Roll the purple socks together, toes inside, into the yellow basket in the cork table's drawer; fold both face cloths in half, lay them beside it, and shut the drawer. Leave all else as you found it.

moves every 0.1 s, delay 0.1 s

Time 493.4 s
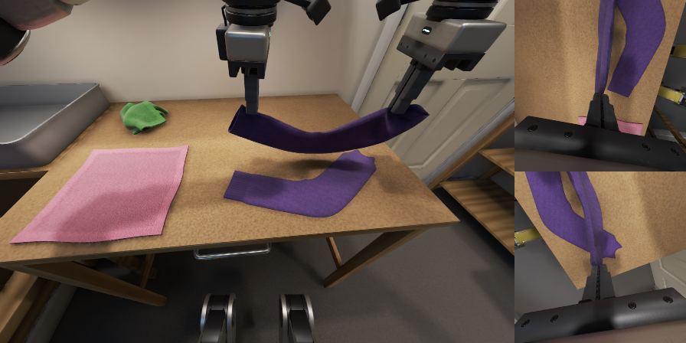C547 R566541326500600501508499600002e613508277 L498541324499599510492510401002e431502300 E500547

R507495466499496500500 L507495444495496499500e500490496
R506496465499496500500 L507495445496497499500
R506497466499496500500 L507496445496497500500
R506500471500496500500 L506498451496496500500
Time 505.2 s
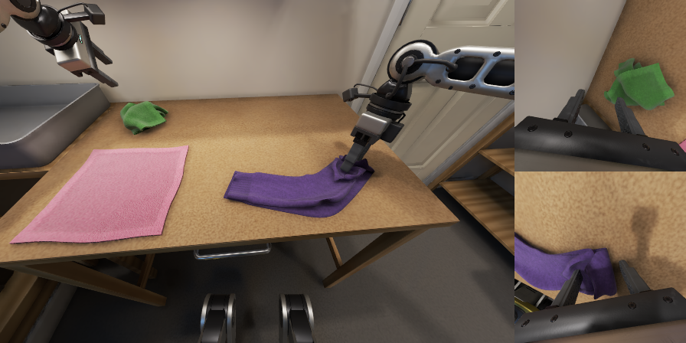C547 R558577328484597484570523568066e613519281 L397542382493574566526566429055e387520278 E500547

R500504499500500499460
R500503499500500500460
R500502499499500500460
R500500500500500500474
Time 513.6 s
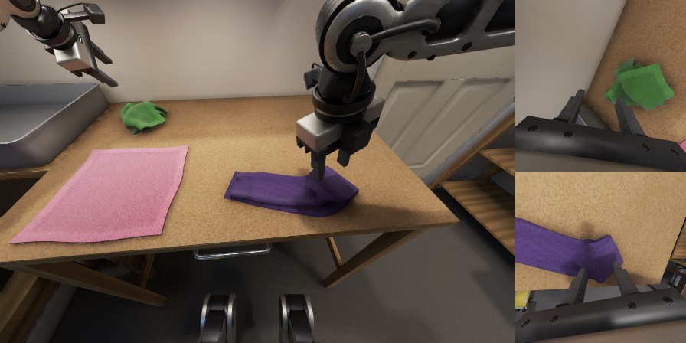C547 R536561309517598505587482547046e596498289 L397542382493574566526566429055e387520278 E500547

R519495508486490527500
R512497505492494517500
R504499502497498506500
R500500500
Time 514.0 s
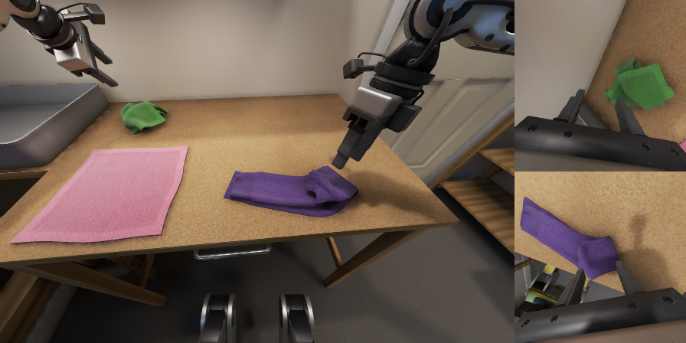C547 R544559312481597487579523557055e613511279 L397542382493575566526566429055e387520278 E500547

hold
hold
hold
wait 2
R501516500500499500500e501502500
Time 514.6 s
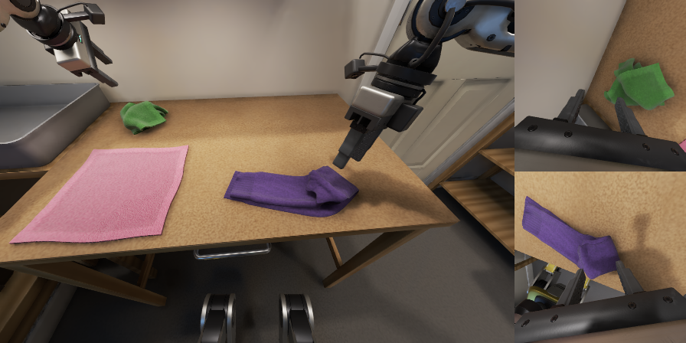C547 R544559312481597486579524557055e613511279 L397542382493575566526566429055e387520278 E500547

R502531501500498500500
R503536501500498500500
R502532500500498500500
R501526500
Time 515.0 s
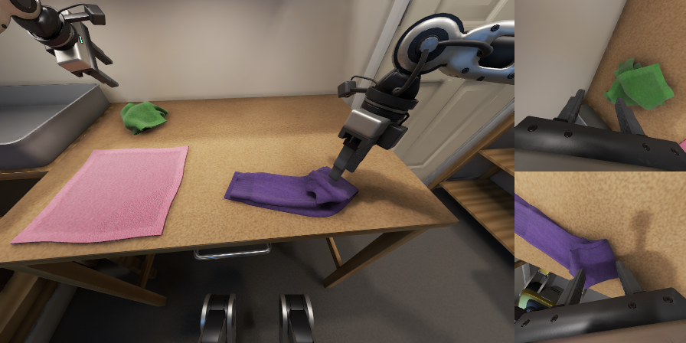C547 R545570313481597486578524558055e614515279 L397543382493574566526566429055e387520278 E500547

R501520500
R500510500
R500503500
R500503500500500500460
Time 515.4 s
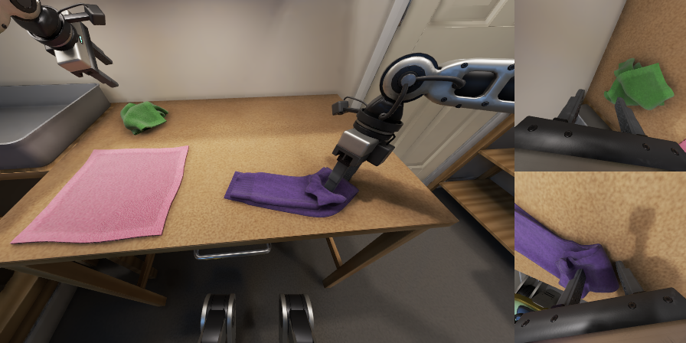C547 R545578313481597486577523559055e614518280 L397543382493574566526566429055e387520278 E500547

R500503500500500500460
R500503500499500501460
R500501500499500500490
R500502500500500500493
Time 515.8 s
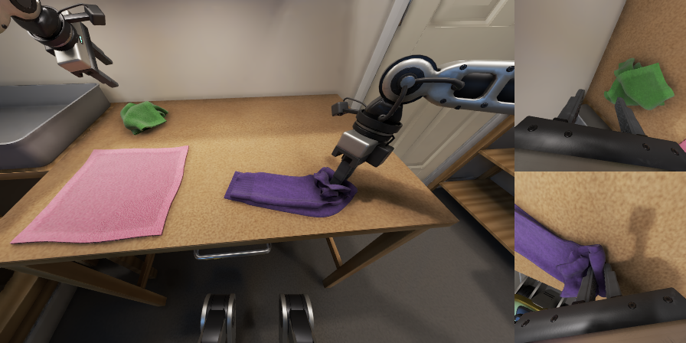C547 R545578313481597486577524559015e615518280 L397543382493574566526566429055e387520278 E500547

R500501500500500500493
R501502500500500500495
R501502501500500499495
hold
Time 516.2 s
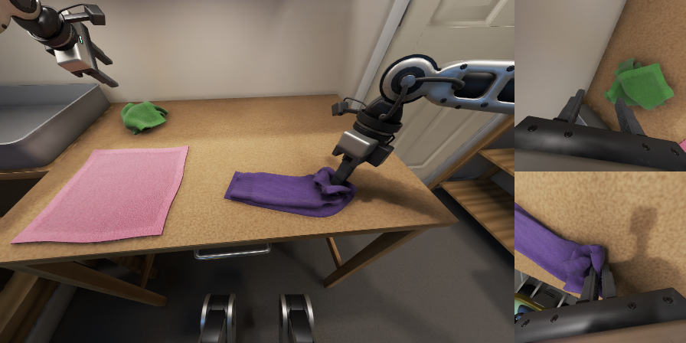C547 R545578313480597485577525559007e615518280 L397543382493574566526566429055e387520278 E500547

hold
hold
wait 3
R496489500505504493500
R490476499509508486500
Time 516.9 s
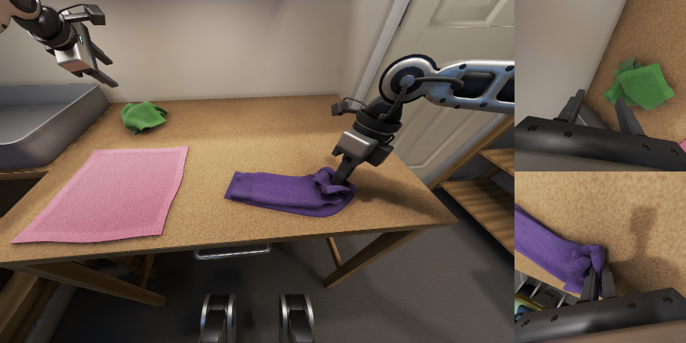C547 R545578313482597486577523559007e614518280 L397543382493574566526566429055e387520278 E500547

R486470499511510483500e476466514
R486474499511511482500
R485479498510512480500
R483484497509513479500
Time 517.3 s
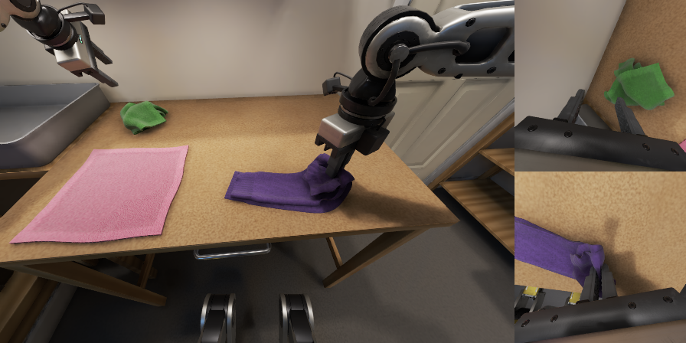C547 R539566312506600503588494548007e605506285 L397542382493575566526566429055e387520278 E500547

R481488498510513478500
R481491498509514478500
R480495497507515478500
R479500496505516479500e432488513
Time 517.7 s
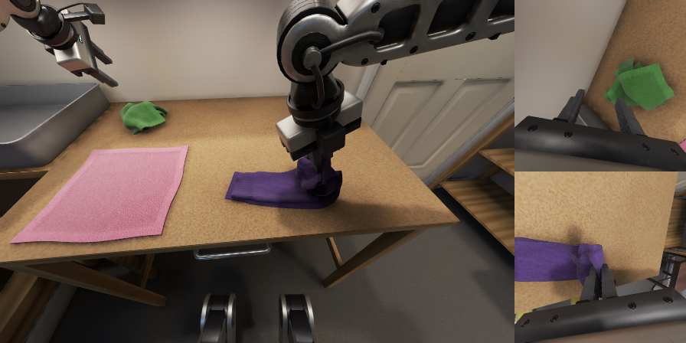C547 R530561310542590511587456524007e575492295 L397542382493575566526566429055e387520278 E500547

R477506496503517479500e427491506
R476510497503518481500e430500503
R476515497502518487500e445512505
R476519496501518494500
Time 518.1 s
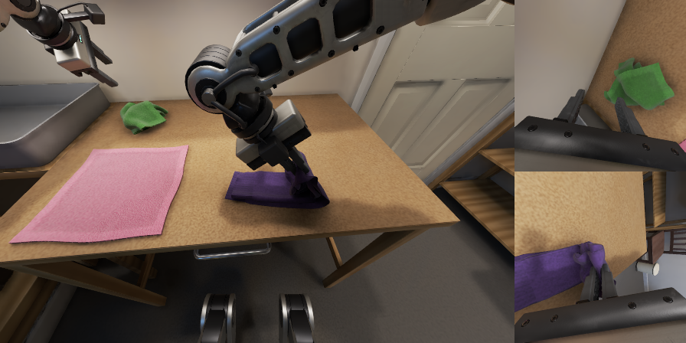C547 R521564309565576502576435503007e553490297 L397542382493575566526566429055e387520278 E500547

R476522496501517498500
R478522497500516500515
R486514498500510500500
hold
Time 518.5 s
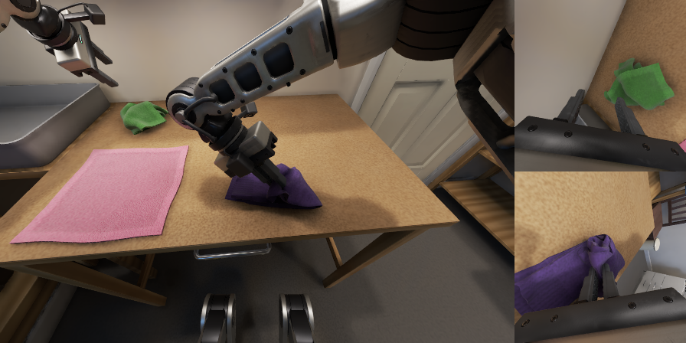C547 R512573308566574486572433485021e539499300 L397542382493575566526566429055e387520278 E500547

hold
hold
hold
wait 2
R493487502501500504500
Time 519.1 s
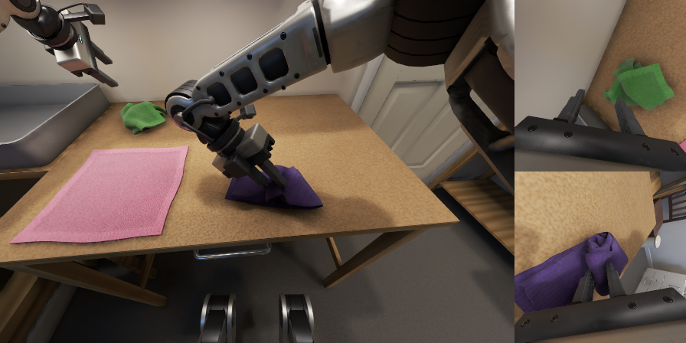C547 R511573307566574486572433484022e538501300 L397542382493575566526566429055e387520278 E500547

R487474503502500509505
R492472502502498515500
R502479501502496520509
R513487499503494527500
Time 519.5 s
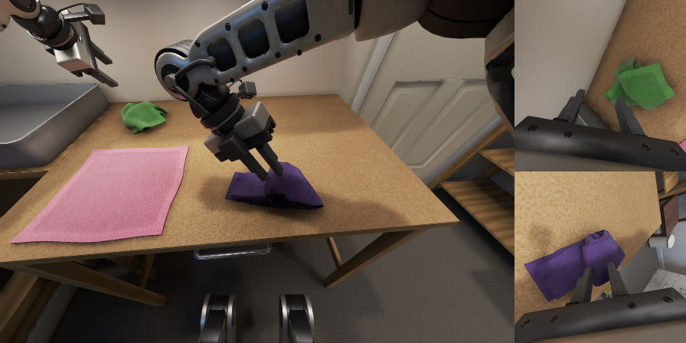C547 R508564308553584489582446484036e543495298 L397543382493575566526566429055e387520278 E500547

R521492497503493531510
R525493496503492533500
R525493495503491533509
R525493495504491533500
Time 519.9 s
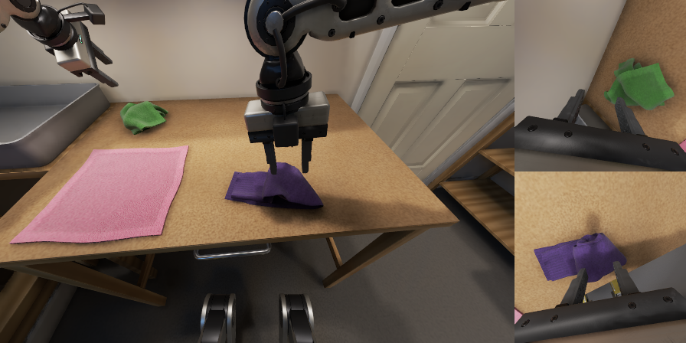C547 R517560307511599497599489493055e575491295 L397542382493575566526566429055e387520278 E500547

R524493495503492530500
R516495497502495519500
hold
hold
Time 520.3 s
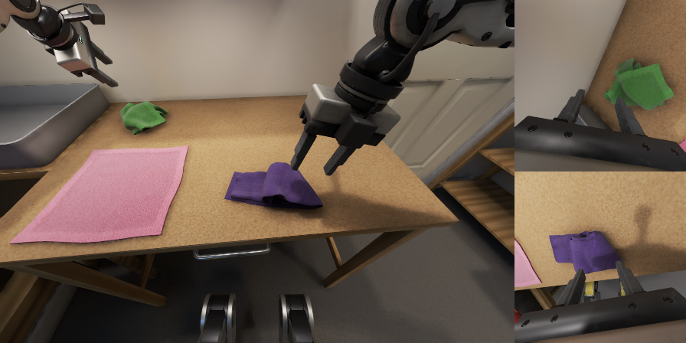C547 R525557306476597500597524503055e605502283 L397542382493574566526566429055e387520278 E500547

hold
hold
R501517504499499500500e501504502
R502534508
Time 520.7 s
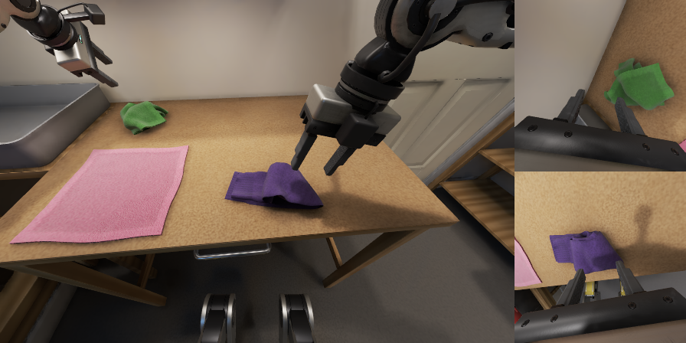C547 R525558306476597500597524503055e606502283 L397542382493574566526566429055e387520278 E500547

R503540508500498500500
R502535507500498500500
R501528505
R500521502
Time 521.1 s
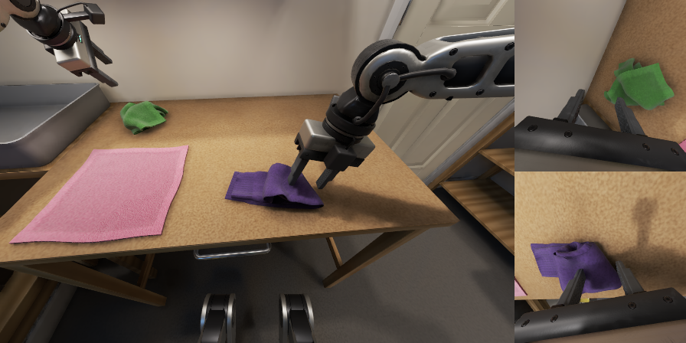C547 R526574309476597498597524505055e606508286 L397542382493574566526566429055e387520278 E500547

R500512500
hold
R501504500500500500460
R501504500500500500460
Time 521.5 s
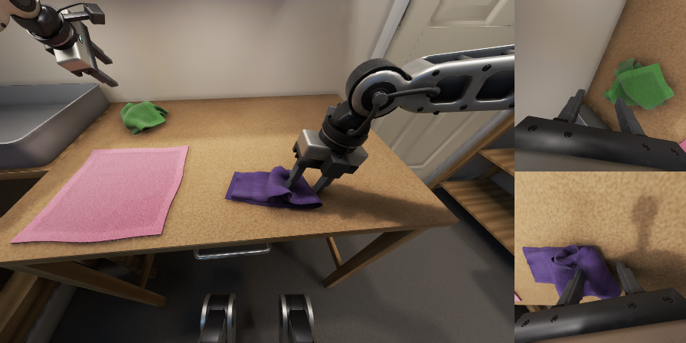C547 R525577309476597499597524505055e606510287 L397542382493574566526566429055e387520278 E500547

R501503500500500500460
R502503500499500499492
hold
R500504500500500499495
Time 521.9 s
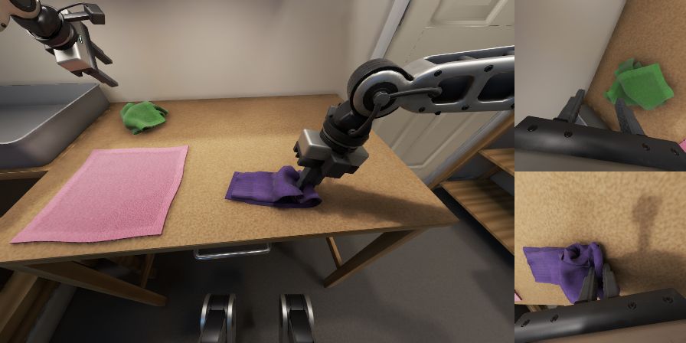C547 R526577310475597499597525506010e606511287 L397542382493574566526566429055e387520278 E500547

R500503500500500499495
hold
hold
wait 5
R495492500500502493500
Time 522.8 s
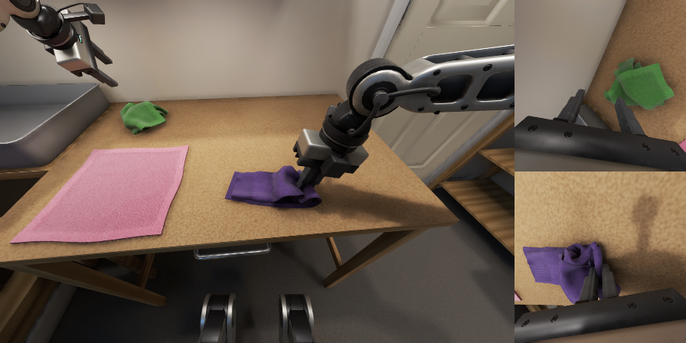C547 R525577310476597499597524506009e606510287 L397542382493574566526566429055e387520278 E500547

R490480501500503486500
R486474502501503482500
R484473502501503481500e452466515
R482477502500503479500e443468514
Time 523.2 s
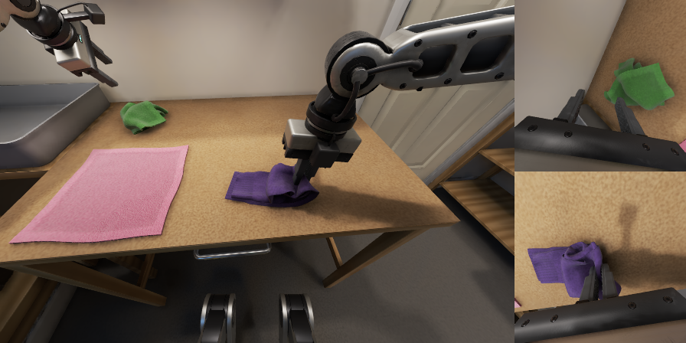C547 R522570310492600500600508503008e595502292 L397542382493575566526566429055e387520278 E500547

R479482503499504477500
R476486503499505476500
R474490502499505476500
R472497502499506478500
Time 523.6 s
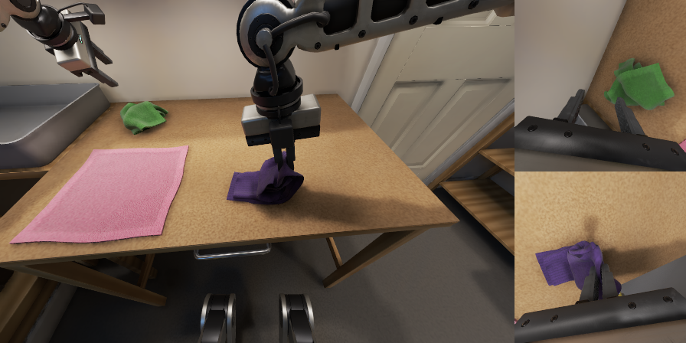C547 R513562311524597499597476497008e568492297 L397542382493575566526566429055e387520278 E500547

R471503503499506480500
R471509503498506482500
R472513502498506485500
R474516502500505492500
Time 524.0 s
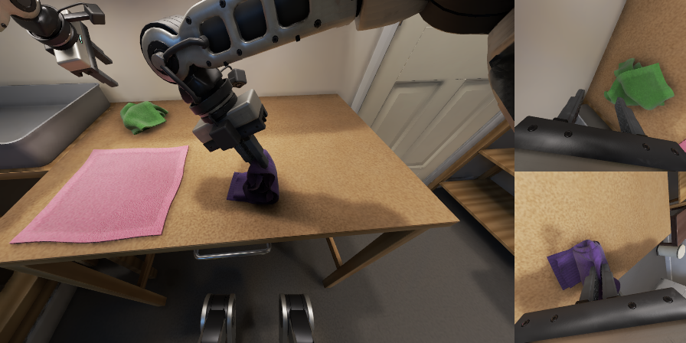C547 R501563312552585493585448490008e539496298 L397542382493575566526566429055e387520278 E500547

R475518502501504498500
R476520503500504500500
R478519503500504500514e481533503
R487512502e492526505
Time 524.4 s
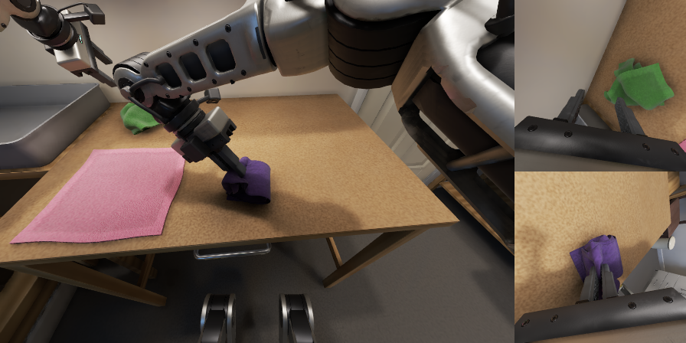C547 R490570313558581489579441485008e524506297 L397542382493575566526566429055e387520278 E500547

R496505500
hold
R500500500500501500500
hold
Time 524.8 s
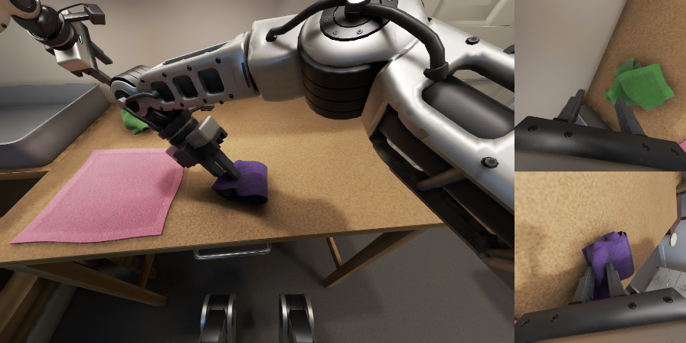C547 R487573313558581488579441483022e522513298 L397542382493574566526566429055e387520278 E500547

hold
hold
hold
hold
R493487502501500503500
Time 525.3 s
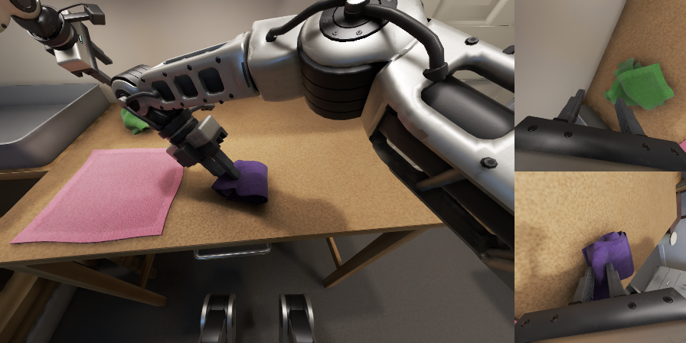C547 R487573313558581487579441482022e522513298 L397543382493575566526566429055e387520278 E500547

R488475503502500507513e503489498
R491472502503500511500e515484502
R500475501503500515537e530479507
R511480498504500520500e553475511
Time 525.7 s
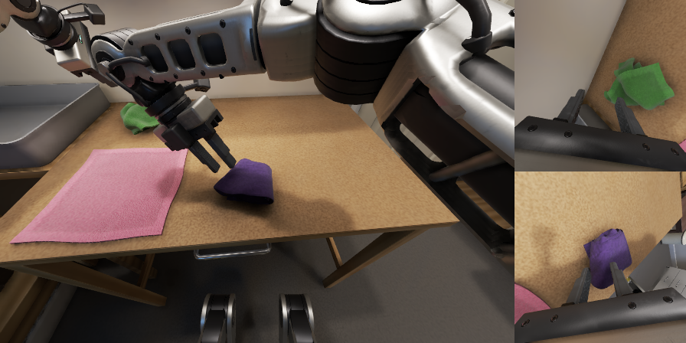C547 R483564314547587490585452481049e524508297 L397542382493575566526566429055e387520278 E500547

R520484495506500525540e572477511
R525485494506500528538
R526485493506500528500
R518490495504500519500
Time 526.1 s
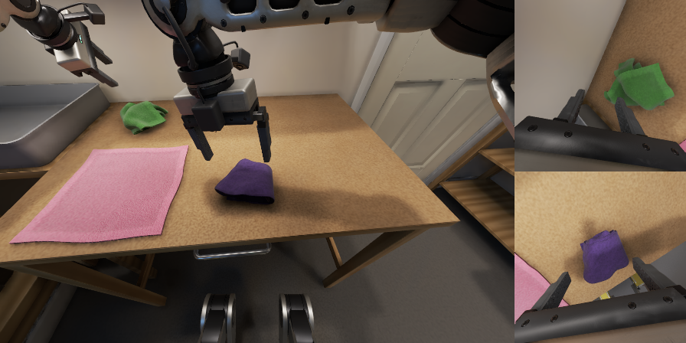C547 R492556312512599498597488478110e552499302 L397542382493575566526566429055e387520278 E500547

hold
hold
hold
hold
